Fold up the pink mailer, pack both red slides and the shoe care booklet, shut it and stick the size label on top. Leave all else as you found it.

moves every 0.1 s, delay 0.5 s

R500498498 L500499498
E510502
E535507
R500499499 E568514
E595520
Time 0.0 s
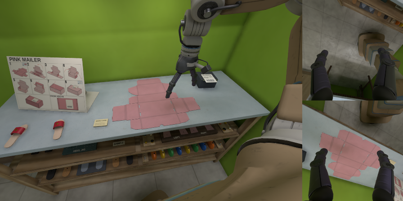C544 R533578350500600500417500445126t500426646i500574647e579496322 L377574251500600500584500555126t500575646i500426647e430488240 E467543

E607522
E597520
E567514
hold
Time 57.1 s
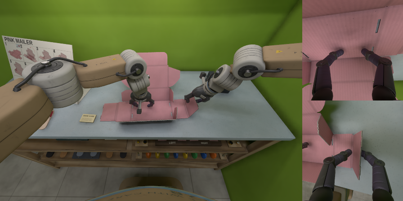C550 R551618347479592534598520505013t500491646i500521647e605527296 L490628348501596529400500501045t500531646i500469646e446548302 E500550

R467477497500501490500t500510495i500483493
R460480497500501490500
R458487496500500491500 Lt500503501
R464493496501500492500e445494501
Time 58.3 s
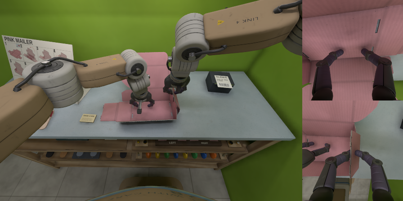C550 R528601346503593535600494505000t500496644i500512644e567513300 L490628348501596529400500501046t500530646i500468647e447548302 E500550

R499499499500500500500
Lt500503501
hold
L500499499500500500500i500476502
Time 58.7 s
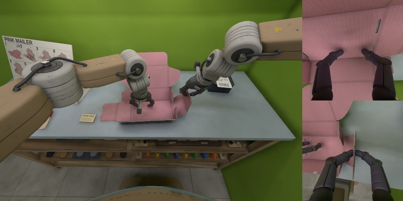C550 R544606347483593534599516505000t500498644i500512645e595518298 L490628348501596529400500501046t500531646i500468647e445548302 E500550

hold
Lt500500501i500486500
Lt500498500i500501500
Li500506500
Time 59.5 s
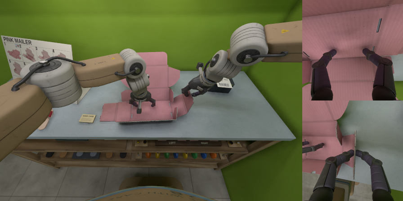C550 R544606346482592534598517505000t500498643i500512645e599519296 L490628348501596528400501501070t500534647i500448648e445547302 E500550

Rt500510495i500485494 Lt500506500i500502498
Rt500505498i500493498 Lt500507500i500497499
R500499499t500499500i500501500
R501496499t500497500i500502500
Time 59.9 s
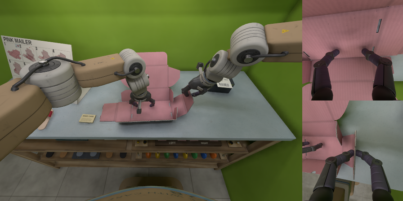C551 R544606346482592534598517505000t500498643i500512645e599519296 L490627347502596528400502501056t500532646i500459648e444547301 E500550

R501492499t500495500i500504500
R502483499t500480501i500514500
R503473499t500475502i500520501
R497471498 L499497498500501501500
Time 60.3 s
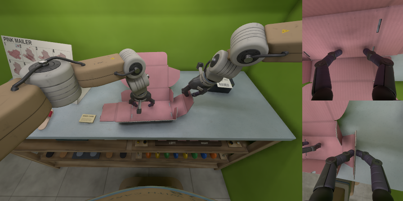C551 R544606346482592534598517505000t500498644i500513645e599519296 L490627347502596528400502501056t500537646i500464647e444547301 E500550

R486476499501500498500t500489501i500508501 L500495497500501502500
R476484499501500497500i500500501 L499486498e504486500
R470493498501500497500i500498500 L496474499e500474502
R467498497501500498500 L493468498499501500500e495468502
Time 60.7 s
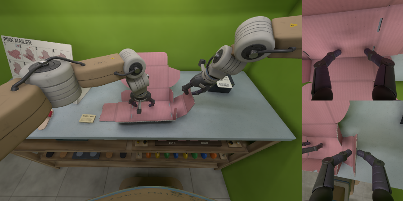C551 R546601346482592534598517505020t500485645i500521646e600517295 L490627347502596528400502501059t500538646i500463647e444547301 E500550

R467502496501500498500 L491467497499502499500e489469502
R469504497501500497500 L486470495499510496500e469474503
R468506497502500497500 L479473494500520492500e446479502
R469510497502500498500 L473478493500527490500
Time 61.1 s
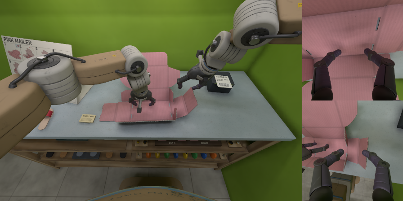C551 R539593346484592535599515505047t500469646i500532647e595511294 L490624347500596529400500502059t500538646i500462647e445545302 E500550

R472514497501500498500 L470482492501529489500
R476518497501500498500 L469486492503528488500
R481523497502500498500 L468492492505528487500
R485526498502500498500 L467499492507528487500
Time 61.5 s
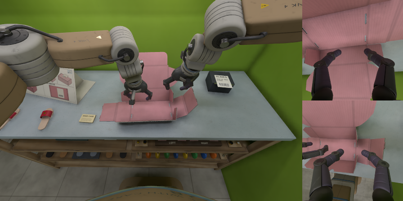C551 R526594345488592536599511505045t500469646i500531646e581510298 L485610346507596528401504512059t500538646i500462647e438532303 E500550

R488528498502500498500 L467505492508528487500
R491528498502500498500 L468510493509526487500
R494528497501500498500 L471514495511524486500
R497530497501500498500 L475520496513524486500
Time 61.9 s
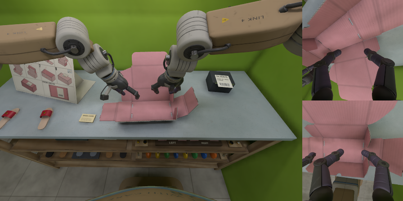C551 R515600345491592537600507505045t500469646i500531646e569514300 L474603343532592523415517550059t500538646i500462647e411528300 E500550

R499530498502500498500 L480526496514524485500
R501525498502500498500 L488530497515522485500
R501518498 L496531499516520485500
R501514498501500499500 L501527499515517487500
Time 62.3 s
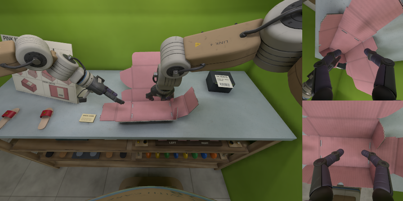C550 R510613345495592540600504505045t500469646i500531646e560522301 L462606340556581516445522580059t500538646i500462647e388535289 E500550

R501514498 L502520499511512490500
R501509499500500500500 L501510498506506494500
L501504499503502498500
Ri500499501 L501500500
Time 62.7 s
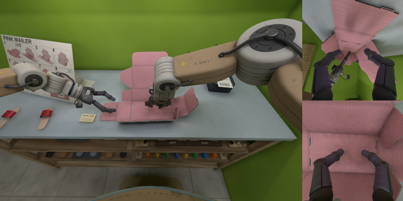C550 R510625344498591541600500505045t500469646i500531646e555530302 L455617339576564509479512597059t500538646i500462647e382546283 E500550

Rt500501501
Rt500504500i500493500
Rt500508499i500488499
Ri500487498
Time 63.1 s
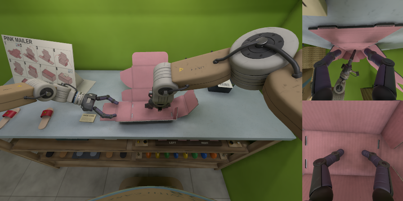C550 R510628345498591542600500506046t500469645i500532646e554533302 L455624340585553504495500600059t500538646i500462647e386555286 E500550

Ri500488498 L502498500
Rt500505499i500492499
Rt500501500i500501501 L502498500
Rt500499501i500504502
Rt500498501i500506502
L501498499t500502500i500498500
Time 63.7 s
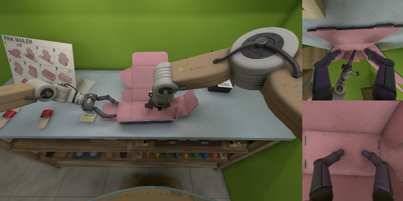C550 R509628345498591542600500506041t500471645i500528645e554534302 L455625340585553505495499600059t500538646i500462647e386555286 E500550

Lt500514501i500486501
Lt500536497i500463497
Lt500550488i500446487
Lt500548480i500450481
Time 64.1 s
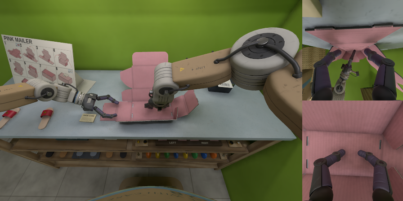C550 R509628345496591542600501506032t500473644i500521644e555534302 L456625340585553505495499600059t500538646i500462647e386555286 E500550

Li500468483
hold
hold
Lt500505495
Ri500507502 Lt500501498
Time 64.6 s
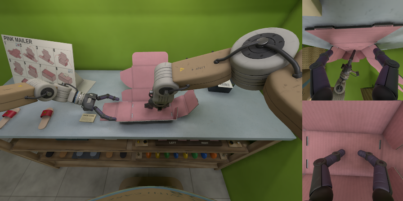C550 R509628345496591542600501506032t500472644i500521644e555534302 L456624340585553505495499600126t500572644i500430645e386555286 E500550

Rt500498501 L502499499
Ri500508502 L506501500500501500500
L511504501
Rt500497502 L515505501
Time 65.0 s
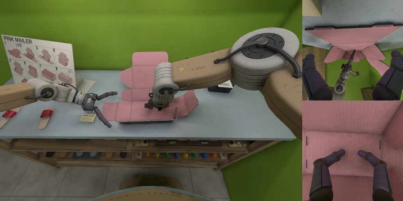C550 R509628345496591542600501506032t500472644i500521644e555534302 L456624340585553505495499600126t500601628i500399629e386555286 E500550

Ri500508503 L517504500
L517503500500500500500
L517502500
Ri500508502 L516500500
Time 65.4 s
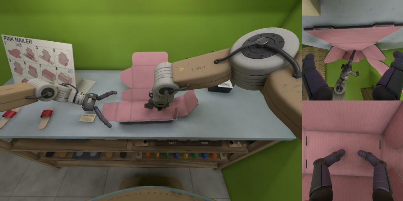C550 R509628345497591542600501506032t500472644i500521644e555534302 L456625340585553504495499600126t500602626i500399629e387555286 E500550

L513499499
L508499499
L504498499
R504507498
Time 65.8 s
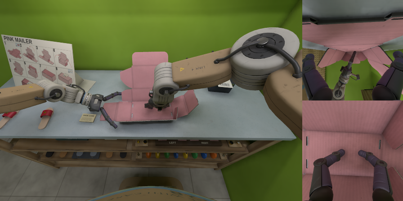C550 R509628345496591542600501506034t500472645i500522644e554534302 L463627341585553503496500600126t500602626i500399629e391558288 E500550

Li500498499
Lt500493506i500499500
L501496499t500487510
L499494498t500488510i500502501
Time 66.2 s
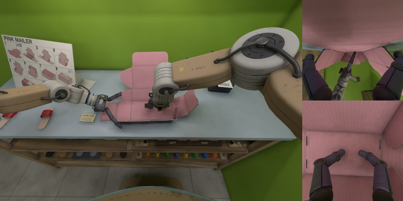C550 R509628345497591542600501506034t500472645i500523644e555534302 L467628341585553504496500600126t500602626i500399629e393559289 E500550

L497493498t500487510
L494493498t500498502
L494494499t500499500i500506505
L495495499
Lt500495503i500510507
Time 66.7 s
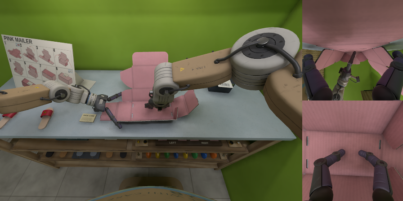C550 R509628345497591542600501506034t500472645i500523644e555534302 L467627341585553504495500600126t500598630i500396628e392559289 E500550

L499497499i500509505
Lt500494503i500508504
Lt500494503i500508504
R501499499500500500500 Lt500489506i500513506
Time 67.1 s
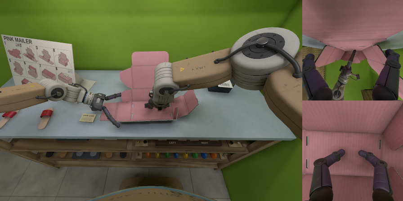C550 R509628345496591542600501506034t500472645i500523644e555534302 L465625341585553504496500600126t500590636i500400630e391557288 E500550

Lt500490506i500513506
Lt500491505i500511505
Lt500492504i500510504
Lt500492503i500510504
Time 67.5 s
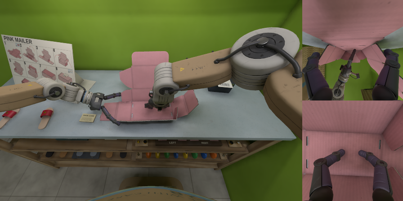C550 R509628345496591542600501506034t500472645i500523644e555534302 L464625341585553504496500600126t500586638i500410637e390556288 E500550

Lt500482505i500521508
R502501498 Lt500481504i500522508
R504504497499500499500 L502499498t500480502i500523507
R506507496498500498500 L503499498i500518504
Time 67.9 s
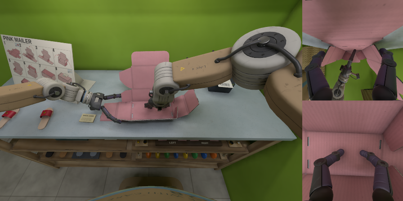C550 R509627344496591542600502506040t500470646i500526645e555533302 L464625340585553504496500600126t500576644i500421642e390556287 E500550

L504499499t500491499i500513502
R505507496 L505499500t500494499i500511500
L506499499t500493499i500510499
L507499499t500491499i500511498
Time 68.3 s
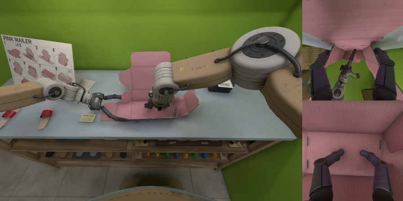C550 R509627344496591542600501506040t500470646i500527645e554533302 L464624340585553504496500600109t500562649i500436648e390556287 E500550

L508499499t500490498i500512497
L510499500t500491498i500509497
L513499500t500495498i500503497
L516499500t500492499i500506497
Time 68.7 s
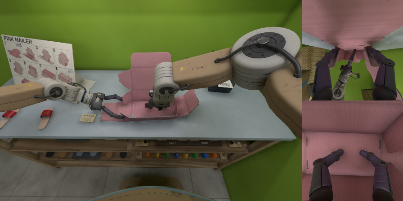C550 R510628345497591542600501505041t500468646i500526645e555533302 L465625341585553504496500600083t500549648i500449652e390556288 E500550

L521498499t500506500i500499499
L524498499
L526499500t500510501i500494501
L526499500t500507500i500494500
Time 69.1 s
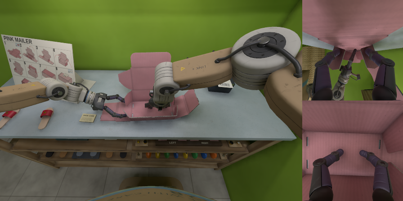C550 R510628345497591542600501505041t500468646i500526645e555533302 L468625341585553503496500600064t500540646i500459649e392557289 E500550

L526499500t500505500i500493500
L521499499t500504500i500494500
R504507496 L513499499t500504500i500495500
L506499499i500496500
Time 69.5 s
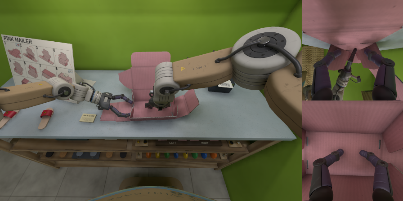C550 R510628345497591542600501505041t500468646i500526645e555533302 L475624341585553503496500600063t500540646i500461647e395558291 E500550

Li500496500
hold
Lt500502500
hold
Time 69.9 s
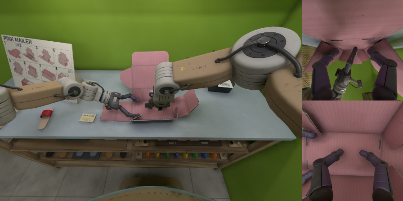C550 R509628345496591542600501505041t500468646i500526645e555533302 L484625341585553503496500600074t500547646i500456647e400559293 E500550

hold
hold
Li500497500
L501499498
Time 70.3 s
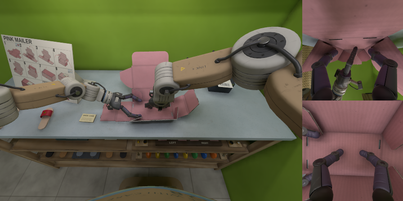C550 R509628345497591542600501505041t500468646i500526645e555533302 L486625341585553504496500600079t500549646i500453647e401560293 E500550

hold
hold
L490499499
L477499498t500501500
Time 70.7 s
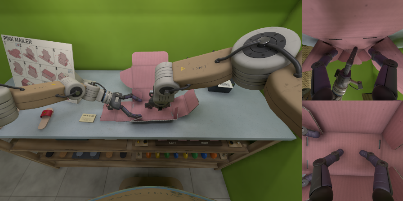C550 R509628345496591542600501505041t500468646i500526645e555533302 L486625341585553504496500600080t500549646i500453647e401560293 E500550

L465497498t500503500i500496500
L459495497t500504500i500495500
L458493497t500504500i500495500
L462492497
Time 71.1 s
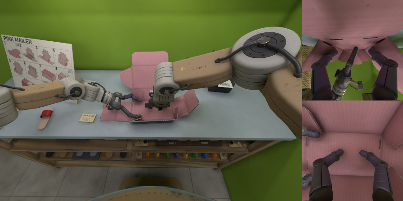C550 R509628345496591542600501505041t500468646i500526645e555533302 L486625341585553504496500600081t500550646i500452647e400560293 E500550

L478493498
L492496499
hold
hold
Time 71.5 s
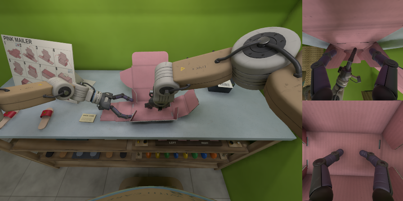C550 R509628345497591542600501505041t500468646i500526645e555533302 L472624341585553504496499600087t500552646i500449647e393557289 E500550

hold
L506502499500499501500t500504500i500496500
L510505498500499502500t500515500i500484500
L510505498t500524497i500473495
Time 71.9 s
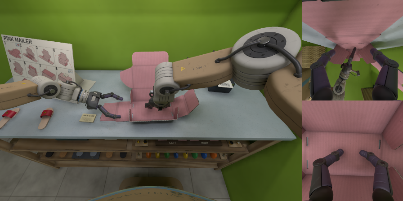C550 R510628345496591542600501505041t500468646i500526645e555533302 L461622340585553504496499600092t500554646i500446647e388555287 E500550

L508502499t500533488i500466487
L507502499500500501500t500531482i500466482
L508503499500500502500t500523484
L511504499500500503500t500511490
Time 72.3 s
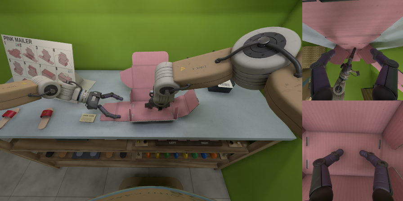C550 R510628345497591542600501505041t500468646i500526645e555533302 L462622340585553504496500600093t500555646i500445647e388555287 E500550

L515503500500500503500
L519502500500500503500
L524501500500500504500
L525500500
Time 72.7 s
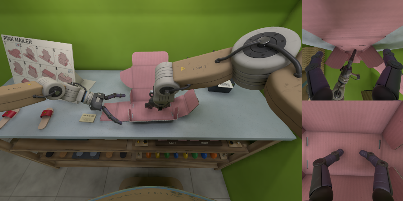C550 R510628345497591542600501505041t500468646i500526645e555533302 L465625340584555504495500600126t500590636i500410637e390556288 E500550

L524499500
L516499500
L509498500
hold
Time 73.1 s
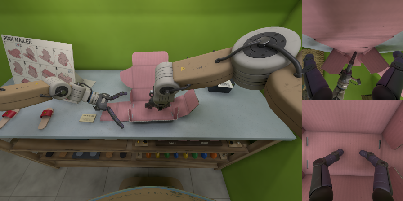C550 R510628345496591542600501505041t500468646i500526645e555533302 L471627340581558504495500600126t500601627i500398629e393557290 E500550

hold
hold
L501497499500500500500t500495504i500508506
L501496499500500499500t500489508i500517512
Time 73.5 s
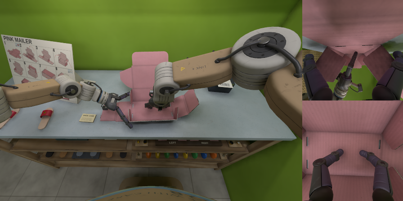C550 R509628345496591542600501505041t500468646i500526645e555533302 L479627341580560504496500600126t500601627i500398629e398557293 E500550

L501495499500500498500t500484510i500525515
L501495498500500497500i500520511
L502495498t500488507i500518508
L502496499501500498500t500481510i500523507
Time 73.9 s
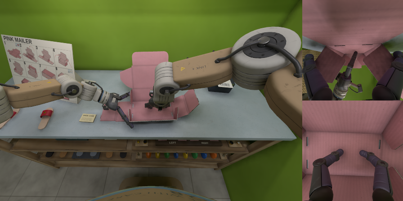C550 R509628345496591542600501505041t500468646i500526645e555533302 L480627341580560504495500600126t500601626i500398629e399558293 E500550

L502495499501500498500i500521506
L502496499500500498500t500478510i500524507
L503497499t500479509i500524507
L503498499500500499500t500480507i500524506
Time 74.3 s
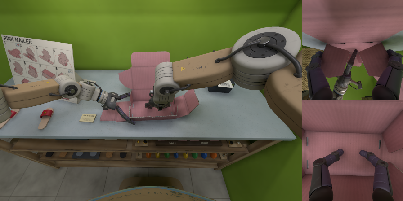C550 R510628345497591542600501505041t500468646i500526645e555533302 L480625341582557504495500600126t500588635i500417641e398558292 E500550

Lt500480506i500526505
hold
R503505497 Lt500489503i500516504
R506496496 Lt500494502i500508503
